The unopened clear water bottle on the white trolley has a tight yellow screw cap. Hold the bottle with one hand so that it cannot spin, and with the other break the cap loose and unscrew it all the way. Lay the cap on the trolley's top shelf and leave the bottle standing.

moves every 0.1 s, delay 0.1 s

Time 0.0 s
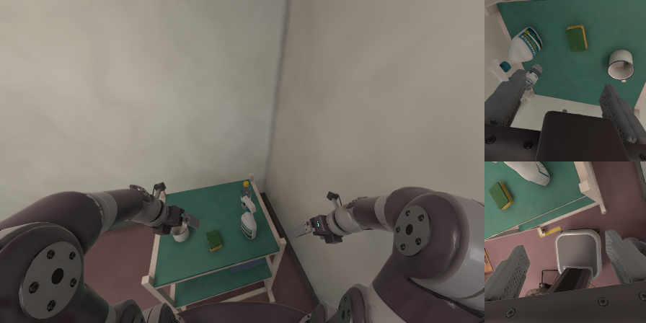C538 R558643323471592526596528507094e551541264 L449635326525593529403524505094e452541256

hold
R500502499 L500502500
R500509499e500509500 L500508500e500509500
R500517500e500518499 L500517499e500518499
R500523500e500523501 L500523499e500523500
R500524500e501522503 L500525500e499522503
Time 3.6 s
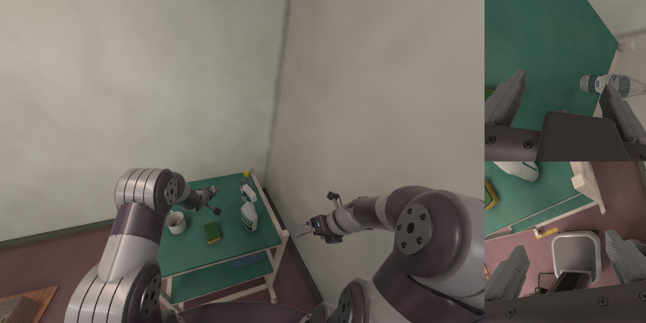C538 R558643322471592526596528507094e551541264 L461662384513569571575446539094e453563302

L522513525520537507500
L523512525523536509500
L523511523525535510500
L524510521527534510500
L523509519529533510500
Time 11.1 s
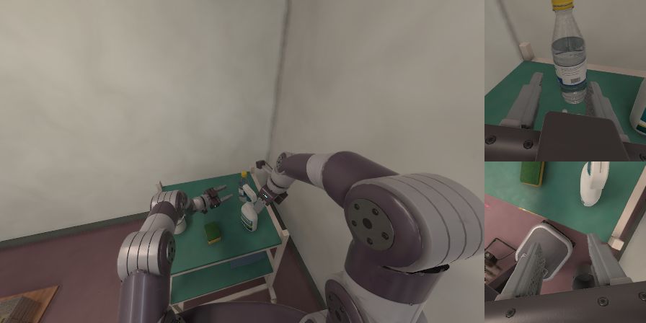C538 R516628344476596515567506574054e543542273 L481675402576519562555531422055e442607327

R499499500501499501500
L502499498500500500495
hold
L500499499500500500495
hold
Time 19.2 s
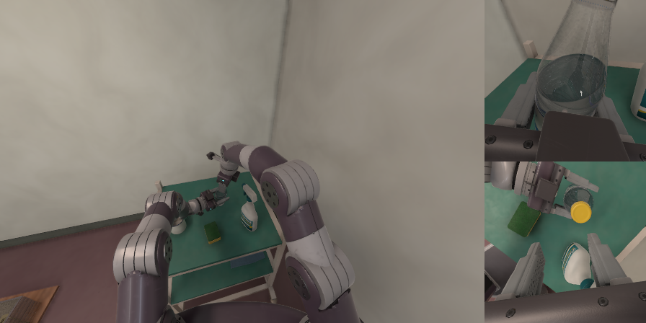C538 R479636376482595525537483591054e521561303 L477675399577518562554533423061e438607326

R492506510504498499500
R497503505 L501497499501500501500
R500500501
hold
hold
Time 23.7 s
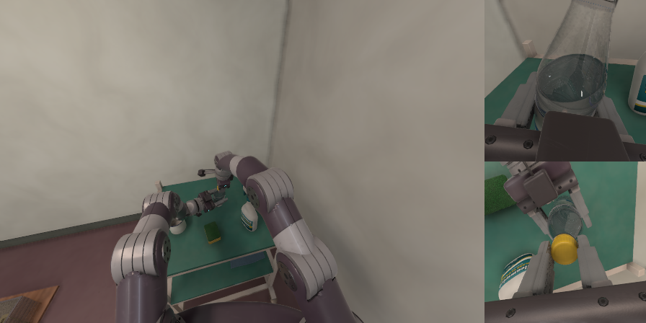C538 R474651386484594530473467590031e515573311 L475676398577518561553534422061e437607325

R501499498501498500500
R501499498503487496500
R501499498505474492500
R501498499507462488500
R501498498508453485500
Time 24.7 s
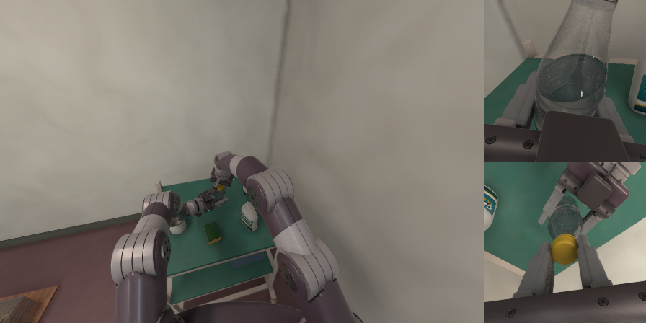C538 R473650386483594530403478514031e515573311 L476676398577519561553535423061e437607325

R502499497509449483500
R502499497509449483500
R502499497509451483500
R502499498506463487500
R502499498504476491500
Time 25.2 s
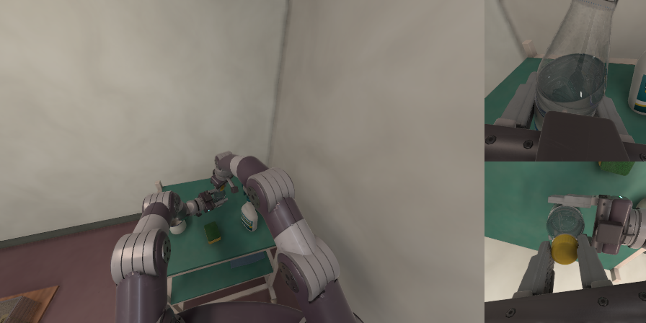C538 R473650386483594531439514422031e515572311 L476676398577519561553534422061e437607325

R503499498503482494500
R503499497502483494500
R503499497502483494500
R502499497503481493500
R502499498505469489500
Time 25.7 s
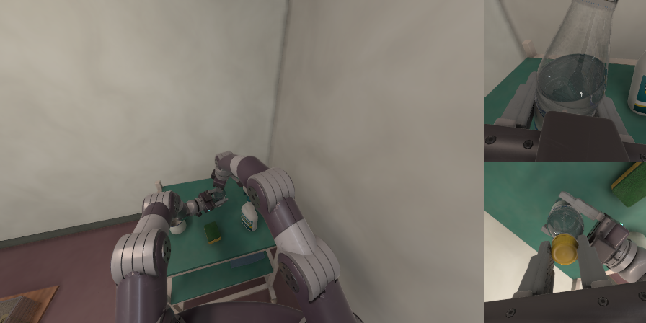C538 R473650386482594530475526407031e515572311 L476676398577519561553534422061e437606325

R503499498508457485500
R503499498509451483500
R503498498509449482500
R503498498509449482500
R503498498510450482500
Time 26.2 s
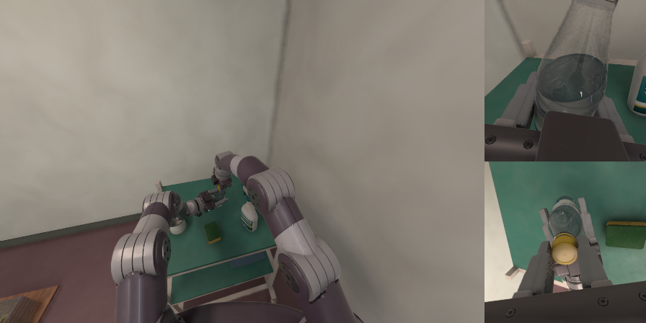C538 R473650386482594530554535423031e515572311 L476675398577519561553533422061e437607325

R503497498510449482500
R503497498510450482500
R503497498508458485500
R502497498506466489500
R502498498504476493500 L501498499501499500500
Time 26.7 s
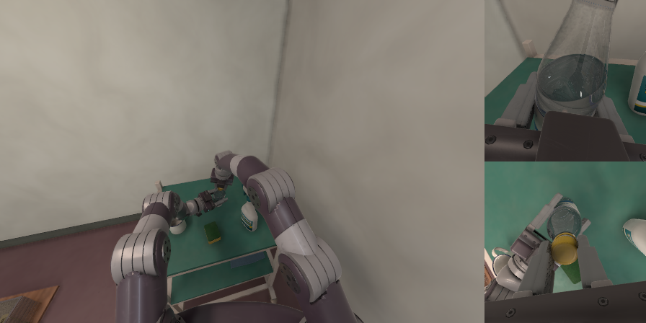C538 R474649385484594530599516503031e515572310 L476675398577519561553534422061e437607325

R502498498503485495500
R501498498502493497500
hold
hold
hold
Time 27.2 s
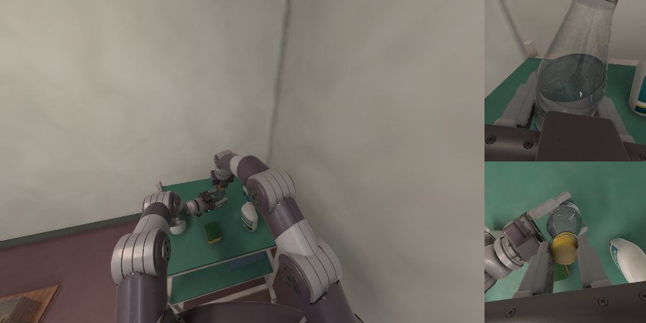C538 R474649385484594530595507529031e515572310 L476676398577518562554534423061e437607325

R502496498
R503492497
R504488495
R504486492 L502498499
R507487484500500501500 L506498503500500500500
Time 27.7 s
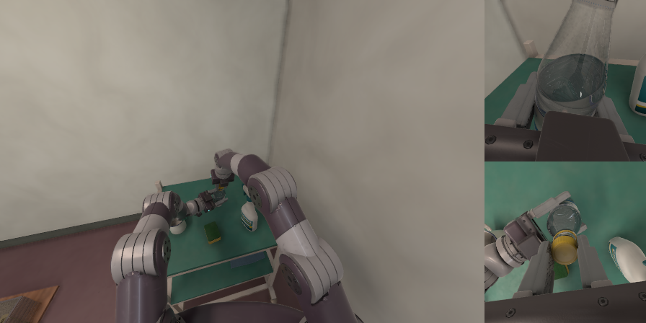C538 R474647385484594530596507529031e516570309 L476676398577518562554534423061e437607325

R510490476 L511498507499500499500
R514496469501500501500 L518498511497500498500
R516503463 L523499516494500497500
R517512459501500501500 L526498520491499495500
R517520458501499501500 L529499521489499494500
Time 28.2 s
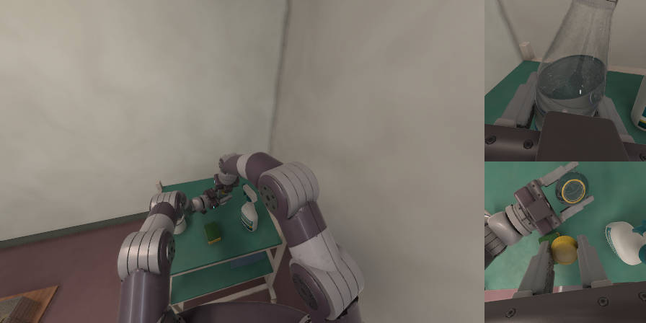C538 R480643371482593532595508529031e521559298 L483676403578519560554528421061e442609328

R517527460501499501500 L531501520488499493500
R516533463 L531503520488499493500
R515539467500500501500 L532504519490500494500
R512541473501500501500 L530505518492500496500
R509536480 L523504513
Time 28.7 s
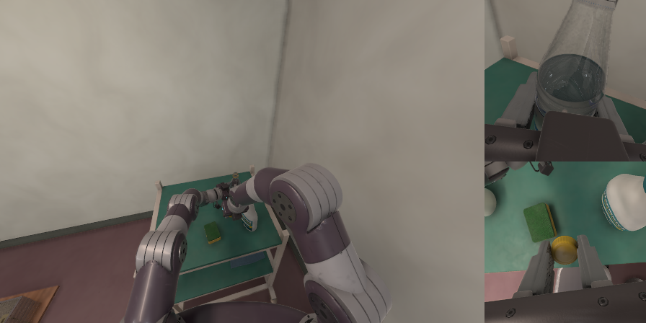C538 R488659351480592533595510530031e524555291 L499678415580522556556505417061e451618332

R506530486 L516503508
R504527489 L512502506
R503531491 L510504506
R502540492501500500500 L508507504
R502545494501501501500 L507508503
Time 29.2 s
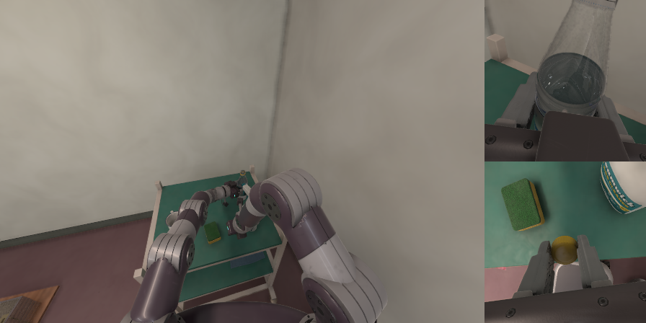C538 R491677344479592534595510530031e520562297 L508681421580523555556501417061e457627333

R500541497 L504506501
R500534499 L502505500
R499527500 L501502499
R499521501 L500501498
R499515501
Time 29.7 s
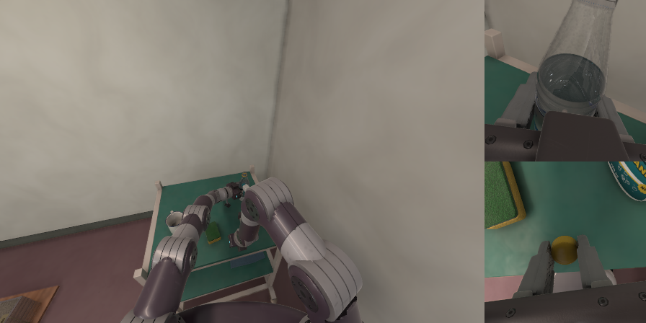C538 R492698343479591534595511529031e514578307 L510685422580523555557500418061e458633333

R499508501
hold
L500500498500500500500
hold
hold
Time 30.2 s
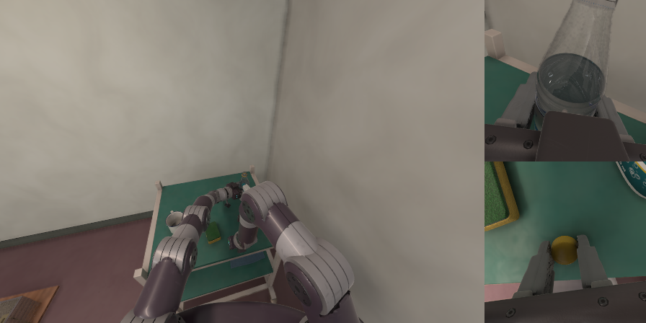C538 R491703344479591535595511529031e512582310 L510685422580522555557500418061e458634333

hold
hold
hold
hold
hold
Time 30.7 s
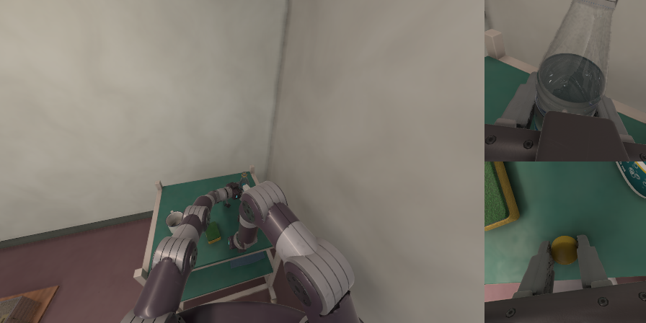C538 R491703344479591535595511529031e512582310 L510685422580522555557500418061e458634333

R500500500
hold
hold
R500499499
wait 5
R500501499
R500503500
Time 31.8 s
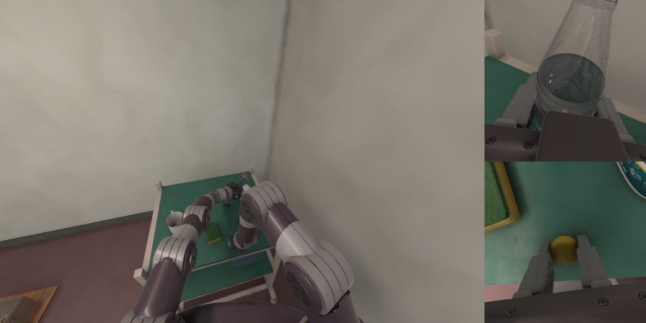C538 R491703344479591535595511529031e512583310 L510685422580522555557500418061e458634333

R500505500
R501505499
R501504499
R500504499
R500505499
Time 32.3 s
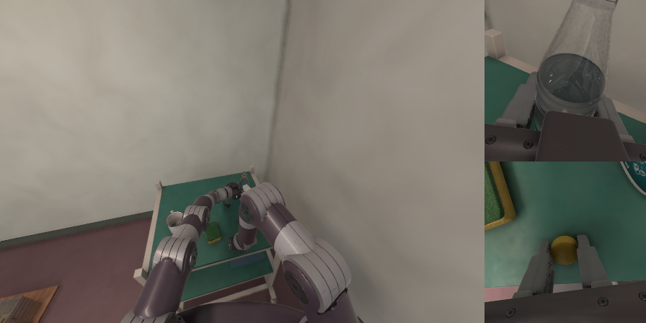C538 R491706344479591535595511529031e512585311 L510685422580522555557500418061e458634333

R500505499
R500499499 L500498499
hold
hold
hold
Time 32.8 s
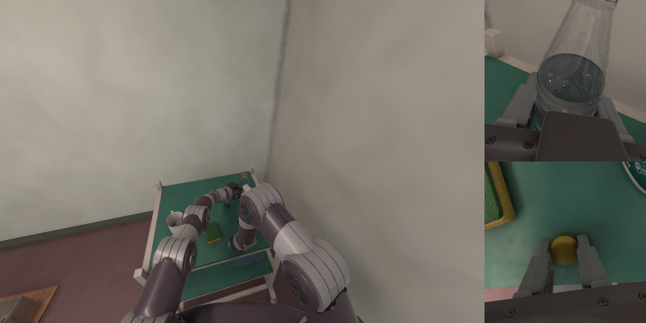C538 R491706344479591535595511529031e511585311 L510685422580522555556500417061e458633333

hold
hold
R501499499500500500519 L501499499501500500533
hold
hold
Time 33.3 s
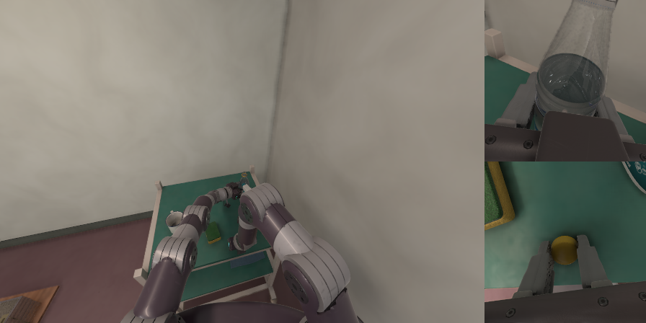C538 R491706344479591535595511529031e511585311 L510685422580522555557500418063e458634333

hold
hold
hold
R501496499 L497498496
R502489497 L490496492
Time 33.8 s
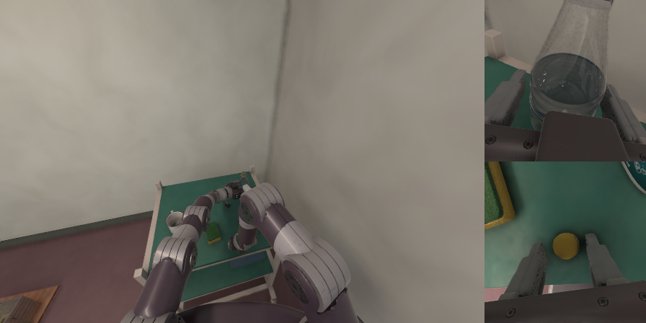C538 R491706344479591535595511529050e511585311 L510685422580522555557500418094e458634333

R503479494 L483493486
R504470492 L476489481
R505466491 L472487478
R505464491 L471487477
R505464492500500500540 L471487478
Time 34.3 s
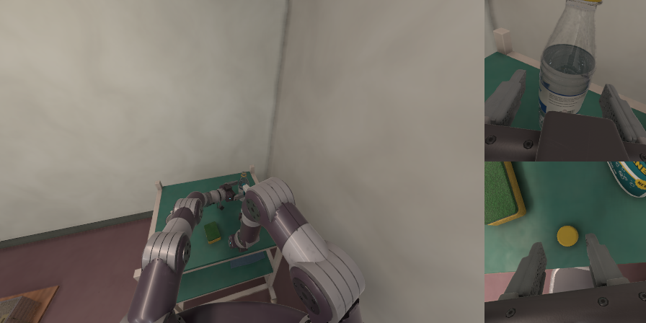C538 R493694341478591535595511529050e515574305 L499681415580522556557501418094e452621332

R505464492500500500540 L471485479
R505468492500500500536 L474486481
R504475494 L481489484
R502484496 L488493490
L496496496
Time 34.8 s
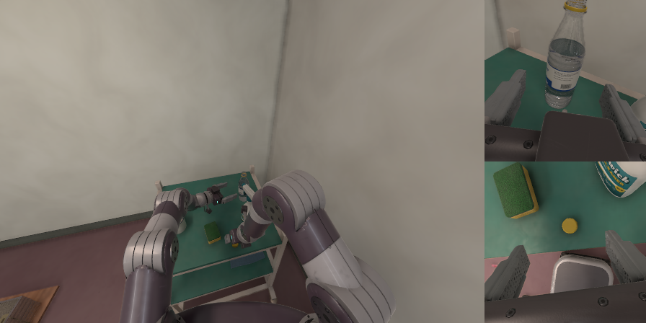C538 R495677338478591535595511529094e522560294 L485675405580522556557501418094e443609330

R500498500
hold
hold
hold
L500499499
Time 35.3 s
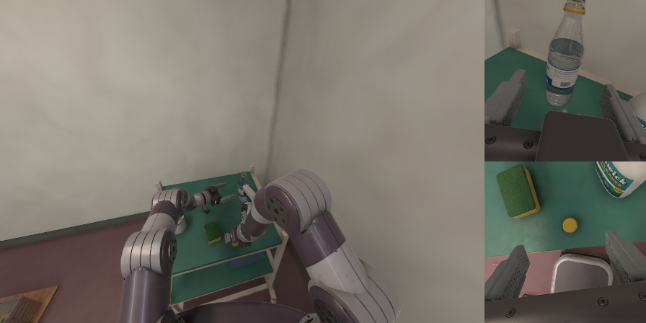C538 R495675337478591535595511529094e523559293 L484674404580522555557500418094e442608329

L500499499
hold
hold
hold
hold
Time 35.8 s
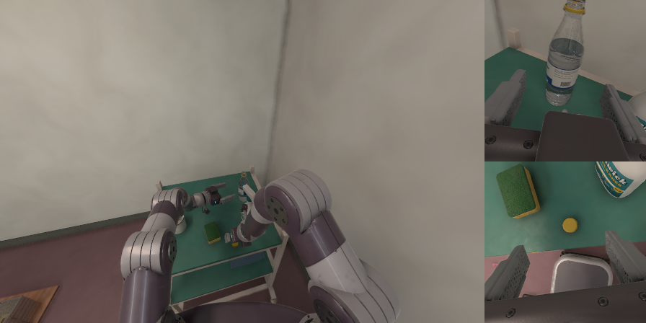C538 R495675337478591535595511529094e523559293 L484674404580522555557500418094e442608329

done
